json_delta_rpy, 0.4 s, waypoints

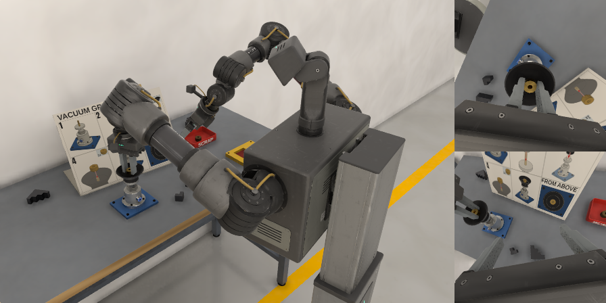R 554 -85 219, 59 22 -78, 34 -94 0, 110. L 618 127 148, 0 0 -100, 97 25 0, 22. Base. Camera -357 896 968, 51 -68 -53, -80 -60 0

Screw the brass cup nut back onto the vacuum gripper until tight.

{"right": {"position": {"x": 0.3, "y": -0.3, "z": -0.4}}, "left": {"position": {"x": 0.8, "y": -0.5, "z": -0.3}, "rotation": {"roll": 0.0, "pitch": 0.0, "yaw": -51.4}, "grip": 0.12}}
